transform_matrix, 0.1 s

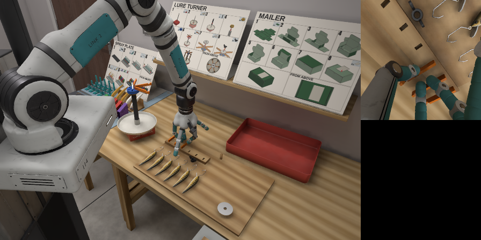R 379 410 876, 0 0 -100, -82 58 0, 17, tips 0 -16 147, 113 -37 129, 10 14 147, -10 13 147, -113 -36 129. Base. Camera 420 -452 1561, -6 83 -56, 100 7 -1
matrix: -0.576 -0.817 0.002 0.379 -0.817 0.576 0.000 0.410 -0.001 -0.001 -1.000 0.876; gripper: 0.017; thumb: 0.000 -0.016 0.147; index: 0.113 -0.037 0.129; middle: 0.010 0.014 0.147; ring: -0.010 0.013 0.147; little: -0.113 -0.036 0.129
base: 0.000 0.000 0.000

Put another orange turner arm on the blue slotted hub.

matrix: -0.577 -0.817 0.003 0.379 -0.817 0.577 0.002 0.410 -0.003 -0.001 -1.000 0.861; gripper: 0.008; thumb: 0.000 -0.012 0.147; middle: 0.007 0.009 0.147; ring: -0.006 0.008 0.147; little: -0.112 -0.037 0.130
